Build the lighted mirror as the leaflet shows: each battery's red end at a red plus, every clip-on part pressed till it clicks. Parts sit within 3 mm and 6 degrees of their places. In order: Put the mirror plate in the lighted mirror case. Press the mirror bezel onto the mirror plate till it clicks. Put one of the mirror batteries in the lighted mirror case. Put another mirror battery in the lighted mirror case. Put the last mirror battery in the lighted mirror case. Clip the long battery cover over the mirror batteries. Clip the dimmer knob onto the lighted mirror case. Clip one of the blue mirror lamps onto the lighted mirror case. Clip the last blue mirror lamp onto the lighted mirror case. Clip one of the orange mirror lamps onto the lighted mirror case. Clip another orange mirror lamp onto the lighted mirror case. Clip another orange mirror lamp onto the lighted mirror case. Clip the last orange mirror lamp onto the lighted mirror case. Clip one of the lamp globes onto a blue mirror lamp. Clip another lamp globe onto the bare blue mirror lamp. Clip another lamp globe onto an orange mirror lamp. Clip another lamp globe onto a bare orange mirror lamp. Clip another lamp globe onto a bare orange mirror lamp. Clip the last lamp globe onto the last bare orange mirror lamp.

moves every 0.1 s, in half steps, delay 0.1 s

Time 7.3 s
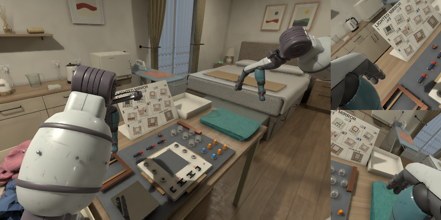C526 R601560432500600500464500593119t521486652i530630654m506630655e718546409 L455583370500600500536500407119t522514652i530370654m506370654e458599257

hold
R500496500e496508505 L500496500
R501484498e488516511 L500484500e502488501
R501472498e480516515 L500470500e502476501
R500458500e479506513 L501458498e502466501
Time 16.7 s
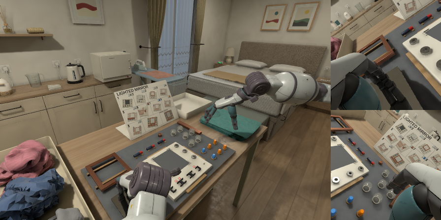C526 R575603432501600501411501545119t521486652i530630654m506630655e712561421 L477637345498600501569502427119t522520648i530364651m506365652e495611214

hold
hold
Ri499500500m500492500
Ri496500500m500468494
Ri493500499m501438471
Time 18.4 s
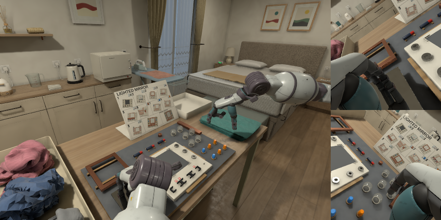C526 R575603432501600501411501545075t522491653i522618655m509554593e712561421 L477632346498600501569502427119t522519649i530365651m506365653e493610218

Rt500510500i500495500 L558490589
Ri500495500 L558494589496500502500
Rt500506500 L555494588e513514607
Rt500505500 L558494589499500503500e514510606
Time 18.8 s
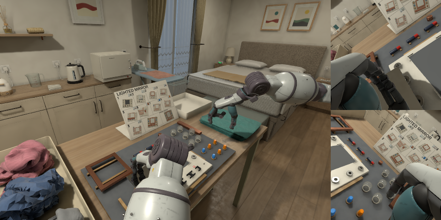C526 R575604432501600501411501545057t522504653i522609654m509554593e712561421 L488629363497600500569502428119t522519649i530365651m506365653e495616240

Ri500496500m500500499 L558496589497502504500e520508603
Rt500508500i500492500m500500497 L558496589e524506603
Rt500501500i500501500m499500500 L555494588499500503500t498487503i499516505m501511502e526500598
Rm500500501 L551504577499500503500
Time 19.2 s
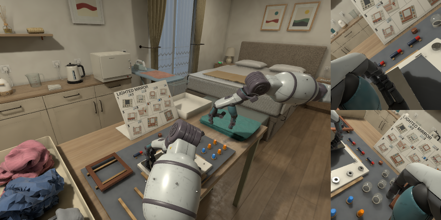C526 R575603432501600501411501545047t522511653i522602654m509554592e712561421 L501628384496600497568501427119t522519649i530364651m506365653e499617263

L542510564
L525516537501500502500
L509520513
L499514498
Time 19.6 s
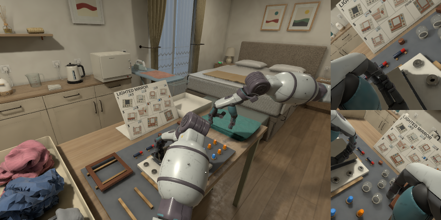C526 R575604432501600501411501545049t522510653i522605654m509554593e712561421 L510630398495600496569501427119t521520649i530365651m506365653e504618277

hold
hold
L500500500
hold
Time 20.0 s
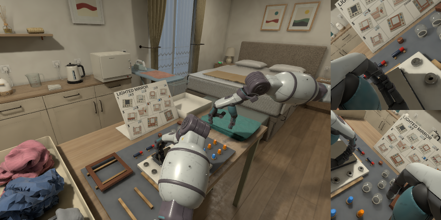C526 R575603432501600501411501545049t522510653i522606654m509554593e712561421 L509632397494600497569502427119t521520649i530365651m506365653e505619276

hold
Rt500504500i500496500 L500502500502500499500
Rt500508500i500492500 L500506500504500495500
Rt500511500i500489500 L500506500
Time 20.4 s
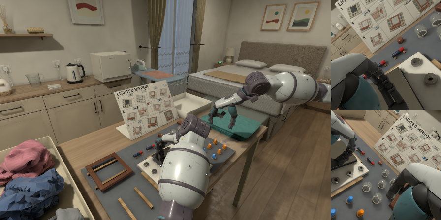C526 R575603432501600501411501545048t522511653i522605654m509554593e712561421 L510632398495600497569502427119t521520649i530365651m506365653e505619276

Rt500512500i500489500 L500506500
Rt499500500i500499500
Rt500506499i501493499m500500498
Rt500498500i500499500m499500500
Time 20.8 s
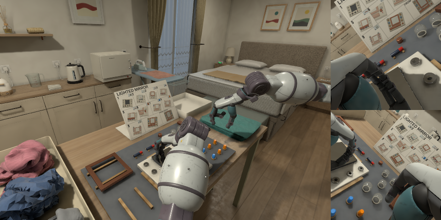C526 R575603432501600501411501545031t522522653i522593654m509554593e712561421 L510634398496600499569502427119t521520649i530365651m506365653e505620274

Rt500503500i500496500m500500501 L501502497
Rt500503501i500498501m500500501 L502502499
L501502502
Rt501512498i501489498m500500498 L502500504
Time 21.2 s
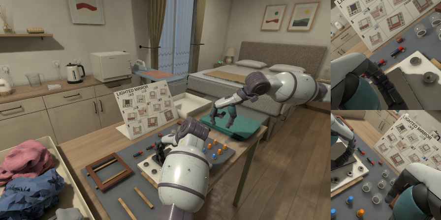C526 R575603432501600501411501545028t521524653i522591654m509554593e712561421 L510634397496600499569502427119t521520649i530365651m506365653e505620274

Rt500501500i500499500m500501500
Rt500499500m500500501 L503500501
Rt499496501m500500501
hold
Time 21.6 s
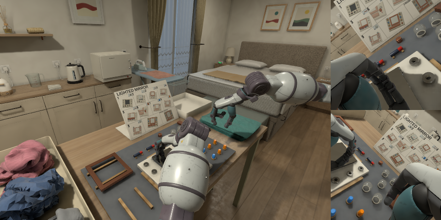C526 R575603432501600501411501545022t522528653i523587655m509555593e712561421 L510634398496600499569502427119t521520649i530365651m506365653e506621275

Lt500487502m500510501
hold
hold
Lt500494501i500508502m500506501
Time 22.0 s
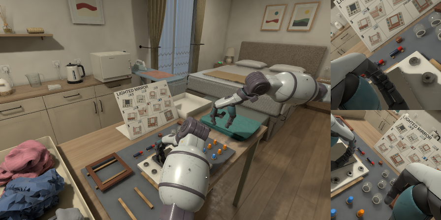C526 R575603432501600501411501545024t521527653i522588655m509554593e712561421 L510634398496600499569502427119t521519649i530365651m506365653e506621275

L499502503t500501500i500501500m500501500
Lt500501500i500501500m501500500
L500500500t500501500i500499500m500499500
Lt500501499m500499499
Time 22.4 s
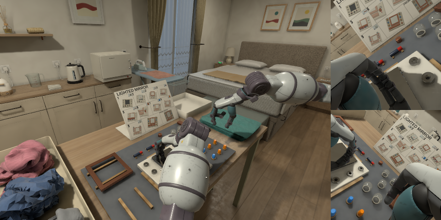C526 R575603432501600501411501545024t521527653i522588655m509554593e712561421 L510635398496600499569502427119t521522648i530364651m506364652e506621275

Li500499499m500499499
Lt497505496i500496497m500495496
Lt498505497i500493495m500494496
Lt501503498i500495497
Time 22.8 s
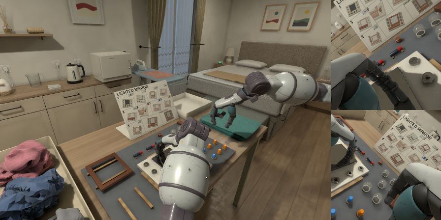C526 R575603432501600501411501545024t521527653i522588655m509554593e712561421 L510635398496600499569502427119t520525646i530361649m506361650e506621275

Lt502500500i500498498m500498498
Li500501500
Lt501499500m500501500
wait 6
L495478498500504500500t497504498i500496497m500496497
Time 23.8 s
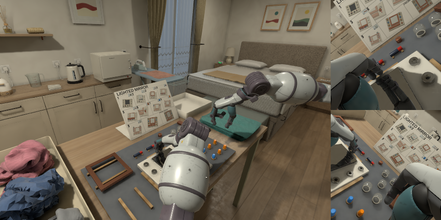C526 R575603432501600501411501545024t521527653i522588655m509554593e712561421 L510635398496600499569502427119t522525645i530359646m506358648e506621274

L481462494500514500500t498507496i500493494m500492494
L445470482500538500500t498507496i500493494e448464451
L412494468499562498500t502505497e432454412
R496500497500498500500 L390502462500574496500
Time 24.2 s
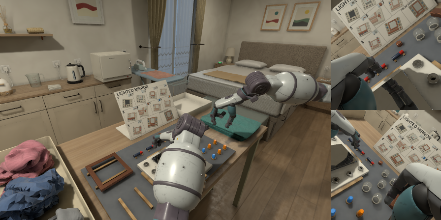C526 R575604432501600501411501545024t521527653i522589655m509554593e712561421 L506630397496600499559502419119t520531641i530353642m506352643e501617271

L389502460502576495500i500499500
R500502500500500500500 L393502463502574495500
L398500467503570496500e451436456
L399502469502568495500
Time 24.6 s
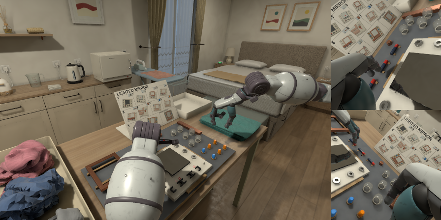C526 R574603432501600501411500545024t521527653i522589655m509554593e712561421 L486630389496600500515501401119t522533640i530351640m506350642e488605254

L396500468500568496500
L396502468500570496500
L396502468501572497500
R501500502 L407502471499564498500
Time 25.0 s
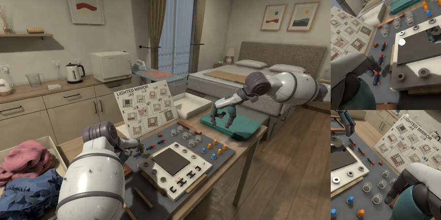C526 R575604432501600501411500545024t521527653i522589655m509554593e712561421 L463631382499600502459501409119t522533640i530351640m506350642e482595254

L427500478497550499500
L454498486497532499500
L480498493497516499500
hold
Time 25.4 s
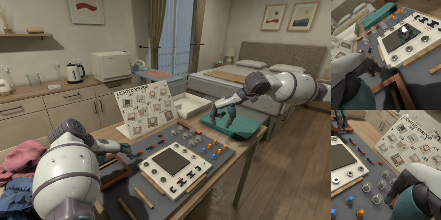C526 R575604432501600501411500545024t521527653i522589655m509554593e712561421 L447631377501600503429503430119t522533640i530351640m506350642e480587266

L500500500
hold
L501508502t500496502i500504503m500504503
L501518502t500494503i500506504m500505504
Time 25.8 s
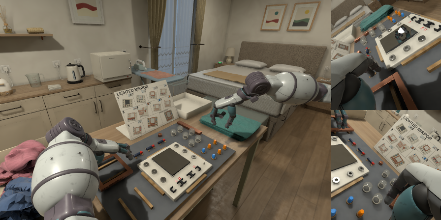C526 R575603432501600501411500545024t521527653i522589655m509554593e712561421 L447631377501600502427502431119t522533640i530351640m506350642e480587267

L500526500t500495503i500506504m500505504
L500528500t500497502i500505504m500505504
L500522500i500504503m500505504
Li500504503m500506503
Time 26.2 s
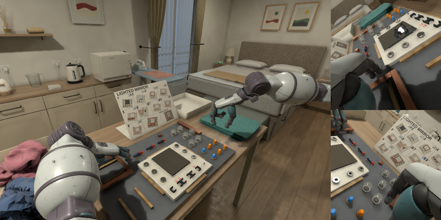C526 R575604432501600501411500545024t521527653i522589655m509554593e712561421 L447636377501600501427502431119t522528643i530357645m506356646e481588268

Lt500498501i500505503m500506503
Lt500496502i500505503m500506503
Lt500496503i500505503m500505503
Lt500498501i500505503m500499500
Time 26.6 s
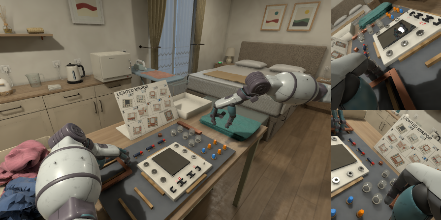C526 R575603432501600501411500545024t521527653i522589655m509554593e712561421 L447637377501600501427502431119t522526645i529362649m506363650e481589268

Lt500496501i500503501m500501500
Lt500489503i500506502m500504500
Lt500484505i500510503m500507501
Lt500486504i500511503
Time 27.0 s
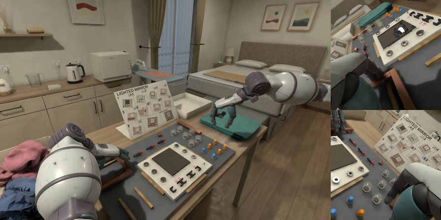C526 R575604432501600501411500545024t521527653i522589655m509554593e712561421 L447637377501600502427502431119t522523646i529363650m506363651e481589268

Lt500485504i500514504m500509502
hold
Lt499486504
L500490500
L500468500
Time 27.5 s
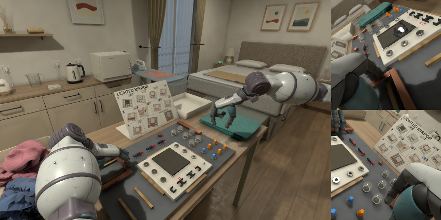C526 R575604432501600501411500545024t521527653i522589655m509554593e712561421 L447637377501600501427502431119t522522647i530363649m506363651e481589268

L523458505
L565468515e498504480
L598486522
L610494522500500500500
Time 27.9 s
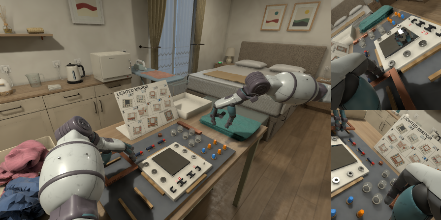C526 R575604432501600501411500545024t521527653i522589655m509554593e712561421 L455630379501600501427502431119t522522647i530363650m506363651e480588266

L613500523
L611500524
L611498524502500499500
L611500524e513520502
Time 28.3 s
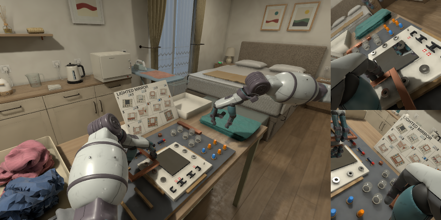C526 R575604432501600501411500545024t521527653i522589655m509554593e712561421 L479629384500600501428501431119t522522647i530363650m506363651e483594263

L611500524t498487503m500510502
L611500524
L610500522
L603500521500500500500
